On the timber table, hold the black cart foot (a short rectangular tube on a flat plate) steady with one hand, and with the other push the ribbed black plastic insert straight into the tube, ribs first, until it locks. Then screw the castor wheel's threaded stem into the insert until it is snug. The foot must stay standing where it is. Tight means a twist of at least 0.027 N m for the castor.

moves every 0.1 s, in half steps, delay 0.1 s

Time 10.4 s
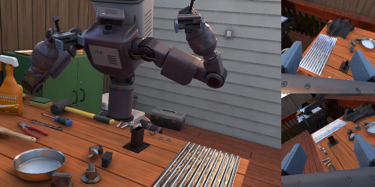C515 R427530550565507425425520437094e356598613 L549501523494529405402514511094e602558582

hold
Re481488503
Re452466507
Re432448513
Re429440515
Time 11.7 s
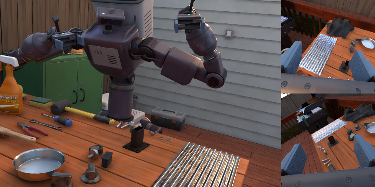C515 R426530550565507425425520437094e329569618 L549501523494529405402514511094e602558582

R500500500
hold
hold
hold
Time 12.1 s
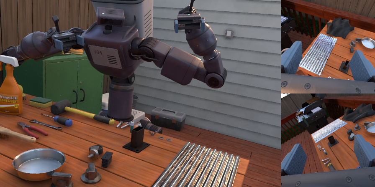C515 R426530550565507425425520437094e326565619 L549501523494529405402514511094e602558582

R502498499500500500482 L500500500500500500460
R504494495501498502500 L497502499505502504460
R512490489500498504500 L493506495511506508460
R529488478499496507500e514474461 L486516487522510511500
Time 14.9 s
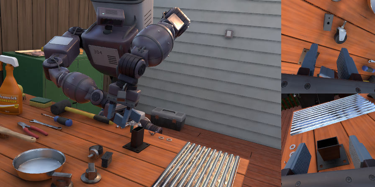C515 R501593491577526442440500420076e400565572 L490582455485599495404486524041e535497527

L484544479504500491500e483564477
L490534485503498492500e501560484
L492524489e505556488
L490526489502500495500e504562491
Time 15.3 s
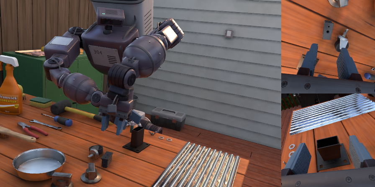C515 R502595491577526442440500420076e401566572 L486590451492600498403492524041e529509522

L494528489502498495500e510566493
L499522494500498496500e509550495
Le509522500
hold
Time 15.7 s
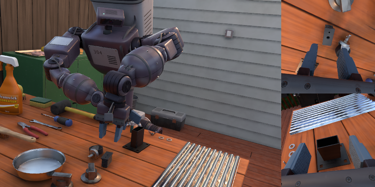C515 R502595491577526442440500420076e401566572 L485595449495600499403495523041e531521520

hold
hold
L500502500
hold
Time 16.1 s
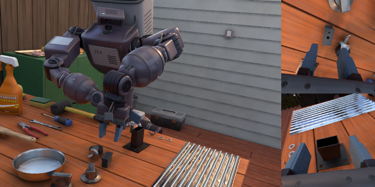C515 R502595491577526442440500420076e401566572 L485594449495600498403495523041e531521521

hold
L510494511
L525486523e532466510
L550470544501500497500e559440521
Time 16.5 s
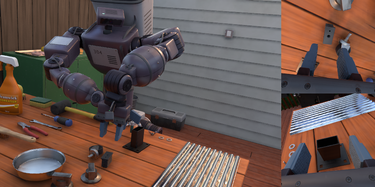C515 R502595491577526442440500420076e401566572 L487593451495600499403495523041e532521521

L568458561e578426534
L581458573503500496500
L586456575503498496500
L585456577
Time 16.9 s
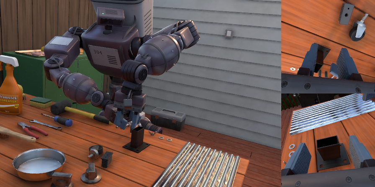C515 R502595491577526442440500420076e401566572 L500586463496600499403497523041e547508527

L585454577503500496500
L584456574502500495500
L579458569
L562468553
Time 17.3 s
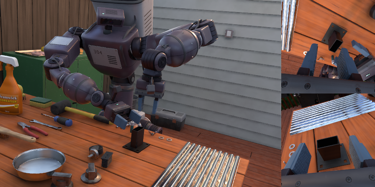C515 R502595491577526442440500420076e401566572 L517577478499600499403499522041e569505540

L541478535501500497500
L519490515
L506496503502500499500
hold
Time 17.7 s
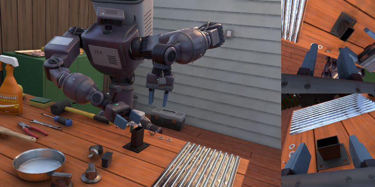C515 R502595491577526442440500420076e401566572 L524573484500600500403500522041e580507548

hold
hold
L500500500
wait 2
L504498498
L507498496499498498500
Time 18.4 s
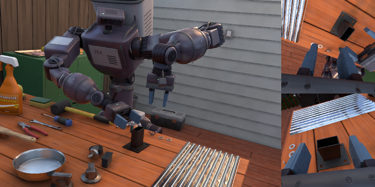C515 R502595491577526442440500420076e401566572 L524573484500600500403500522041e580507548

L512496494497496499500
L514494493
L520492490497496499500
L522492491497494499500
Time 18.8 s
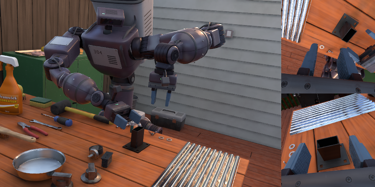C515 R502595491577526442440500420076e401566572 L526572483500600499402500521041e581508549

L526492489496494500500
L530492489496494500500
L534492487496494500500
L536494486496492500500
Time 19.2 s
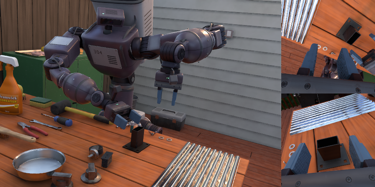C515 R502595491577526442440500420076e401566572 L532570481500600496401501516041e583509551

L537494485496490500500
L540496486496490500500e519518510
L543498487496490500500e520526512
L542500485496490502500e520530512
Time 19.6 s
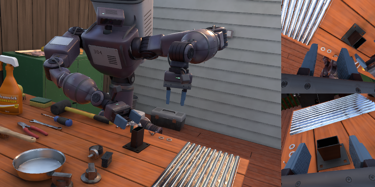C515 R502595491577526442440500420076e401566572 L539569478501600493401501510041e585510553

L543504487496490502500e517526511
L541506488496490502500e514524510
L541510488496490502500e515532508
L538514487499490503500e512536505
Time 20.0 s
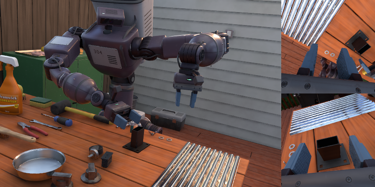C515 R502595491577526442440500420076e401566572 L548569475500600491400500503041e589516555

L534518487499490503500e511538503
L533524490499490503500e510540502
L526528489500490504500e509542500
L520532487503492505500e501546497
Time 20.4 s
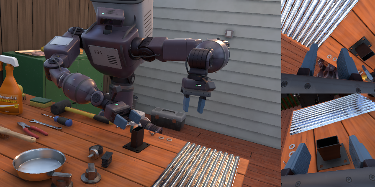C515 R502595491577526442440500420076e401566572 L555574473498599490400498496041e591524556

Re499498498 L513536486503494505500e498550492
L506540486503494505500e496554493
Re503488501 L499538485503496505500e491548487
L492542489505496504500e486548482
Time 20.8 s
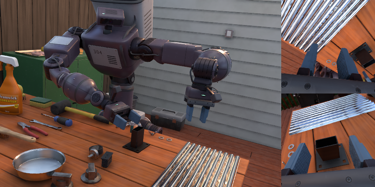C515 R502594491577526442440500420076e401565572 L557581470495599492401494491041e591534555

L482552482506498503500e483552480
L473546478505500504500e479550477
L469538484505502504500e475544474
L459540483505502504500e469546471
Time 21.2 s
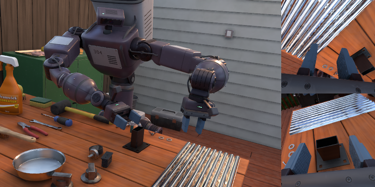C515 R502594491577526442440500420076e401565572 L553590467492600495401491490041e588543551

L451544476505504504500e465544468
L446536479504506503500e463538468
L441530481503506501500
L434530478504508500500
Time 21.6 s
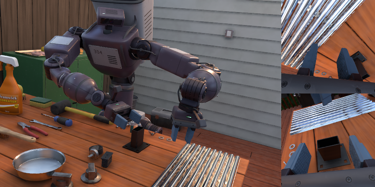C515 R502594491577526442440500420076e401565572 L543597463490599499401490493041e581552544

L432526477504508500500
L429518481503510501500
L427512482502510499500
L427512482502510499500e449512463
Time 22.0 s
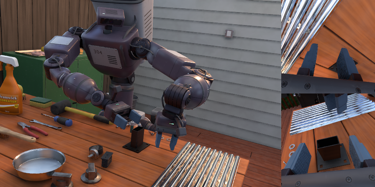C515 R502595491577526442440500420076e401565572 L529602458490599502401490499041e571558537

L425508481501510497500e449506463
L425502483501510497500e448504466
L428496483501510497500e449504468
L431494484498510496500e451500471
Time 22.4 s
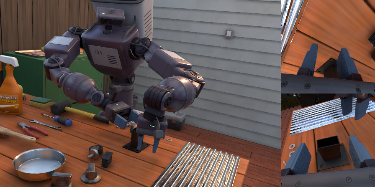C515 R502595491577526442440500420076e401565572 L514603455492600504401491506041e561560530

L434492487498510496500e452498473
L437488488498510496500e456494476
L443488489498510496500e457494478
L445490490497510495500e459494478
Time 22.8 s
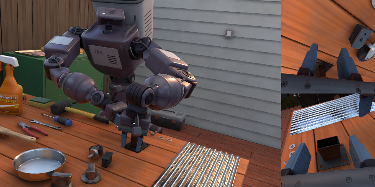C515 R502595491577526442440500420076e401565572 L501601452495600503401494513041e551559524

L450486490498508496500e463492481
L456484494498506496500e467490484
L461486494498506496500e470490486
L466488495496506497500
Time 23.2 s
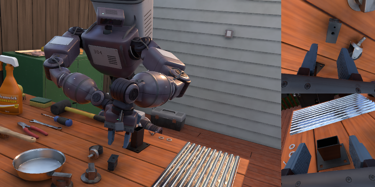C515 R502595491577526442440500420076e401565572 L491599450498600502402497518041e543558520

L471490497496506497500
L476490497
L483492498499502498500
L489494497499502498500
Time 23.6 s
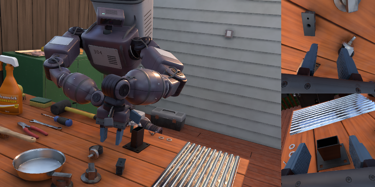C515 R502595491577526442440500420076e401565572 L486597449499600500402499522041e539557518

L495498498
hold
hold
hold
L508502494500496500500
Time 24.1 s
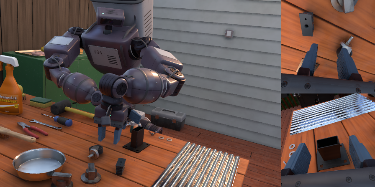C515 R502595491577526442440500420076e401565572 L485596449500600500403500523041e537556517

L517506484500494500500
L531512473500490500500
L539520462500486500500
L543530457500484500500
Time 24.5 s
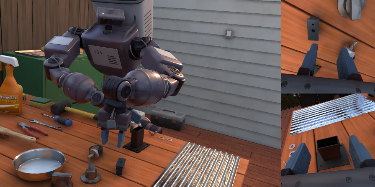C515 R502595491577526442440500420076e401565572 L489598445500600500402500518041e537556517

L540536459500486500500
L530532471500490500500
L518522482
hold
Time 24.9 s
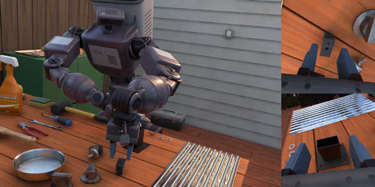C515 R502595491577526442440500420076e401565572 L496604438500600501400500509041e533557516

L500504500
hold
L500500500500498500500
hold
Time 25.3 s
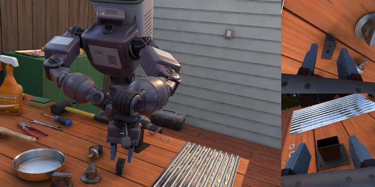C515 R502595491577526442440500420076e401565572 L496605438500600500400500509041e533557516

L500500500
hold
Re502508504
Re504516507
Re505522509
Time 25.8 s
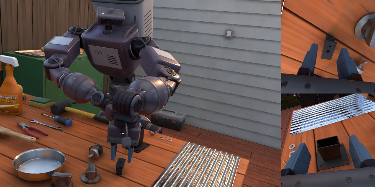C515 R502595491577526442440500420076e401566572 L496605438500600500400500508041e532557516

Re504526512
Re506530512
Re508534516
R503500501e511534517
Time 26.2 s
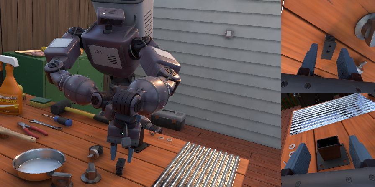C515 R502595491577526442440500420076e402571574 L496605438500600500400500508041e532557516

R504504500500498500500e510516506 L500504504500502500500
R506508499500496500500e506492495 L500510509500504500500
R509518495e509474486 L498514510500504500500
R510526493500498500500e516476487 L497516508498504501500
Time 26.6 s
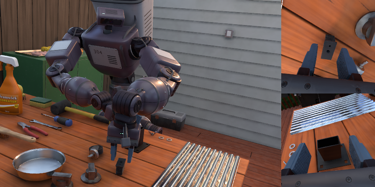C515 R503595491578526443441500419076e403574576 L496606438500600500400500509041e533557517

R511532492e525490496 L499518507
R512534489e535520511 L500518504500502500500
R513532491e542538521 L501510502
R510526493e535534520 L500506500
